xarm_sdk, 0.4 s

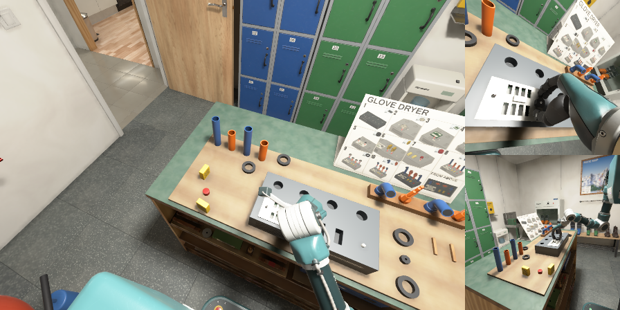R 429 -55 104, 0 -1 -100, 94 -34 0, 33, tips 15 23 124, 24 71 125, 6 71 125, -10 40 63, -21 39 57. Base. Camera 121 29 732, 57 25 -79, 40 -92 0
arm.set_servo_cartesian([429.4, -55.2, 104.0, 179.8, 0.3, 70.1])
arm.set_gripper_position(294)
arm.move_thumb(14.7, 22.5, 124.4)
arm.move_index(24.0, 70.8, 125.4)
arm.move_middle(6.0, 70.8, 125.2)
arm.move_ring(-9.7, 40.2, 62.7)
arm.move_little(-21.3, 38.6, 57.2)
base.move(0.0, 0.0, 0.0)

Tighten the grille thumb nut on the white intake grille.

arm.set_servo_cartesian([429.3, -56.8, 104.8, 180.4, 0.2, 118.5])
arm.set_gripper_position(299)
arm.move_thumb(14.1, 22.9, 124.3)
arm.move_index(24.1, 70.4, 125.3)
arm.move_middle(6.0, 71.8, 125.2)
arm.move_ring(-9.7, 40.2, 65.8)
arm.move_little(-20.8, 38.3, 59.0)
base.move(-0.1, -0.2, 0.0)
